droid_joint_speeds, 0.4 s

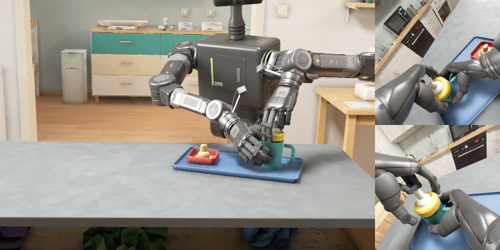R joints 83 -16 -89 60 -128 21 -83, 491 377 55, -27 84 -47, 95 31 0, 53, tips 15 11 124, 21 78 125, 4 79 125, -12 76 122, -28 74 109. L joints 137 79 -120 115 75 -66 42, 487 379 108, 0 0 -100, -100 -6 0, 72, tips 15 -3 124, 23 -90 126, 7 -90 126, -10 -40 66, -22 -39 60. Torso joints 188. Base. Camera 1924 1037 530, -81 -54 -25, -56 83 2

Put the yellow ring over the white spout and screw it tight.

[0.00, 0.00, 0.00, 0.00, 0.00, 0.00, 0.00, 0.61, 0.000, 0.000, 0.000, 0.000, 0.000, 0.000, 0.000, 0.000, 0.000, 0.000, 0.000, 0.000, 0.000, 0.000, 0.000, -0.23, -0.62, 0.11, -0.08, -0.19, -1.13, 2.23, 0.25, 0.000, 0.000, 0.000, 0.000, 0.000, 0.000, 0.000, 0.000, 0.000, 0.000, 0.000, 0.000, 0.000, 0.000, 0.000, 0.000, 0.000, 0.000, 0.000]
